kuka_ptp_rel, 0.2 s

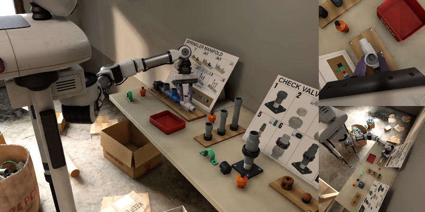R joints -56 86 76 75 73 102 87, 784 119 69, -14 -38 -91, -94 34 0, 32. Torso joints 520. Base. Camera 38 -832 664, 47 75 -47, 85 -52 1

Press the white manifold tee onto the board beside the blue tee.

PTP_REL {A1 -0.44, A2 -0.11, A3 0.17, A4 -0.73, A5 0.25, A6 0.21, A7 1.20}
GRIP(0.0)
